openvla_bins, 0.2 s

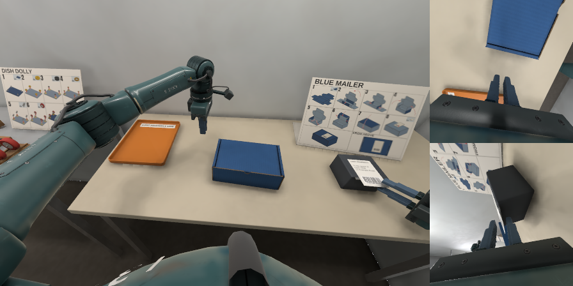R 541 137 525, -50 -43 75, 7 84 53, 22. L -42 -50 601, -1 75 66, -17 65 -74, 10. Base. Camera 533, 0 -74 -67

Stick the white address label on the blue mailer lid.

128 128 128 128 128 127 0 128 128 128 128 128 128 23 128 128 128
